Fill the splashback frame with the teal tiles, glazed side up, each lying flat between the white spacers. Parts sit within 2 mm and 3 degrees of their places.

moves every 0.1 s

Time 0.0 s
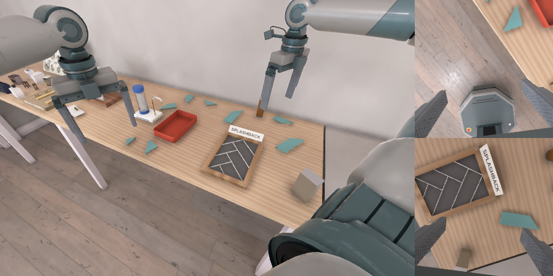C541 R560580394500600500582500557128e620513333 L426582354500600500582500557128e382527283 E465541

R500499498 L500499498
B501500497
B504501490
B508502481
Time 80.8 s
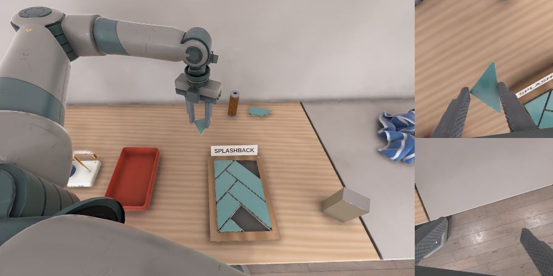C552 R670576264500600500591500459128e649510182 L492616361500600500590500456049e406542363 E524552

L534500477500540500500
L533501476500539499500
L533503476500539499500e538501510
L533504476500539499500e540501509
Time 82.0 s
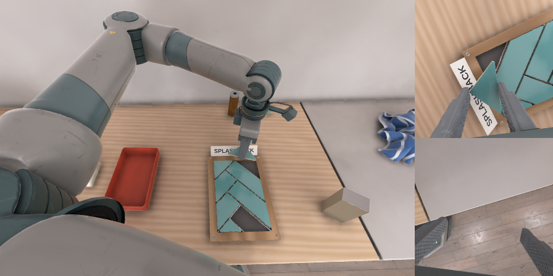C552 R670576264500600500591500459128e649510182 L528624337500600500468500405049e449547370 E524552

L527516481500536500500e536509497
L521517484500532499500e530508496
L513515489500525499500
L507512494500518499500
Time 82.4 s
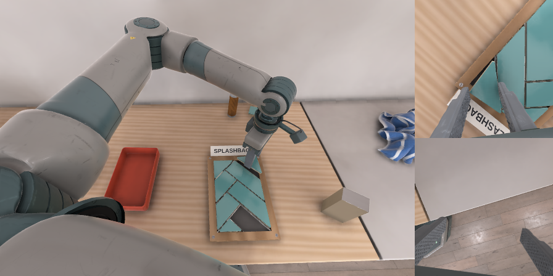C552 R669576264500600500591500459128e648510182 L536629332500600500436500424049e460549369 E524552

L503506497500510499500
L500503498
L499501499500501500500
hold
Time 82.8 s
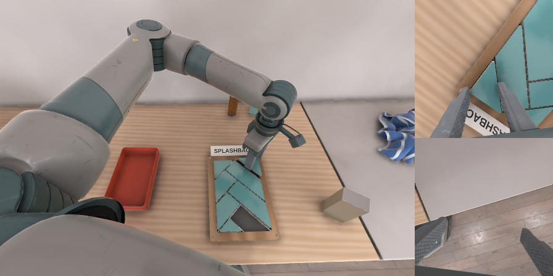C552 R669576264500600500591500459128e649510182 L536631331500600500431500428049e461551368 E524552

L498499500
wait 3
L498499500
hold
hold
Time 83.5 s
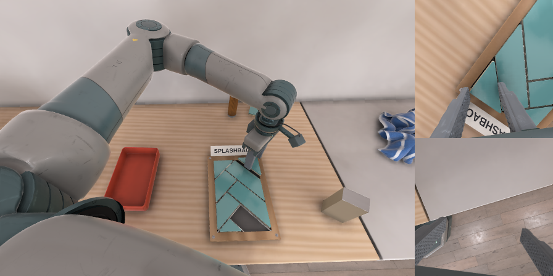C552 R669576264500600500591500459128e649510182 L536631331500600500431500428049e461551368 E524552

L498502500
L497505501
L497508501
L498508501
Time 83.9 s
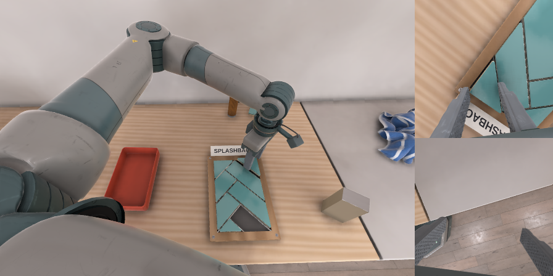C552 R669576264500600500591500459128e649510182 L536632332500600500431500428049e460552368 E524552

L499507500500501500500
L499505500
hold
L499501499
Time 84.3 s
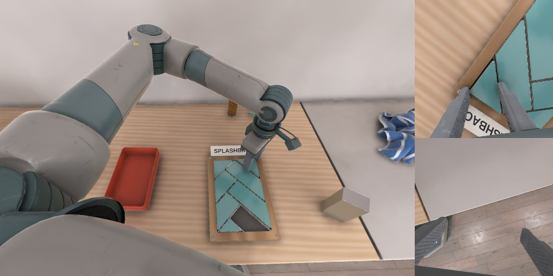C552 R669576264500600500591500459128e649510182 L536635332500600500430500428049e460553368 E524552

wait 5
L499499499
hold
hold
L499500499500500500510
L499500499500500500507
